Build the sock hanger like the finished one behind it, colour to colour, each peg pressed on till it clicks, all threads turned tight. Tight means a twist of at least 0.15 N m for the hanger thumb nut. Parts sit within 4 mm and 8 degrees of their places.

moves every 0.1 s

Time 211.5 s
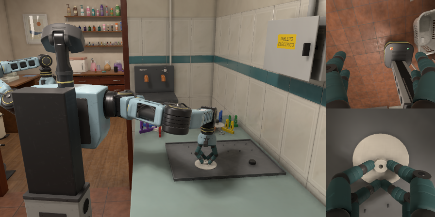C517 R548642514500600500402500522017t519484630i519517630m481506627r481494627e510572449 L339591593500600500600500491112t519566631i519434631m481434631r481566631e287548539

hold
R500498500
R500492500500499500500
R499481500500494500500
R497469500500487500500t499510497i500483494m500495498r500505498e496498496
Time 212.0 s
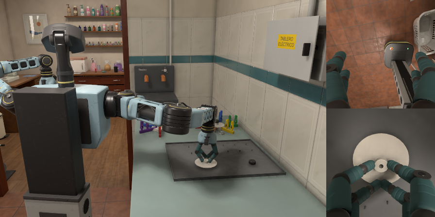C517 R548639514500600500402500519017t519484630i519517630m481506627r481494627e510571449 L340591593500600500600500491112t519566631i519434631m481434631r481566631e287548539

R493458503500476500500t499506499i500489497m500500501r500499501e497497497 Le500500500
R488452508500467500500t500508498i501487496m500498500r500502500e499497499
R481454518500458500500t500510497i501484494m500495498r500505498e506497507
R474461529500454500500t500512495i501481492m500492496r500508496
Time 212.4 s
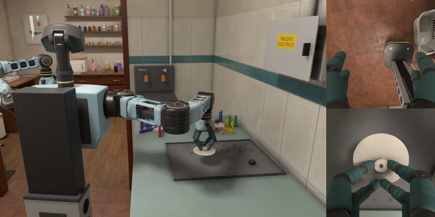C517 R544625518500600500402500482018t519484631i519518631m481506628r481494628e510570449 L340591593500600500600500491112t519566631i519434631m481434631r481566631e287548539

R467473543500454500500t500513495i501479491m500490495r500510495
R461484553500457500500t500514494i501477489m500488494r500511494
R458493560500460500500t500515494i501475488m500488493r500512493e531502547
R456497564500462500500i501476489
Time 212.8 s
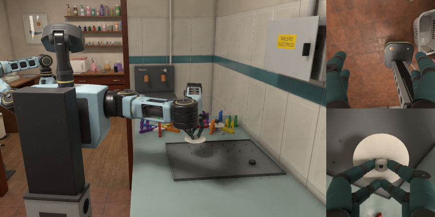C517 R532619536501600500422500438017t519484630i519517631m481505627r481494627e518569458 L340591593500600500600500491112t519566631i519434631m481434631r481566631e287548539

R455499565500463501500i501476489
R455500565500463501500
R455500564501463501500
R455500564501463501500
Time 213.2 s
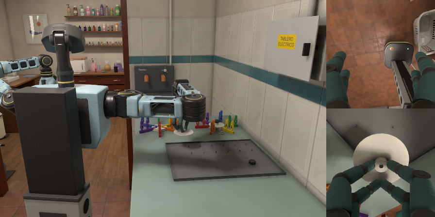C517 R519619557500600499454499411017t519484630i519517631m481505627r481494627e527570479 L340591593500600500600500491112t519566631i519434631m481434631r481566631e287548539

R456500564501463500500
R457499564501463500500
R458499563501464500500
R460500562501465500500
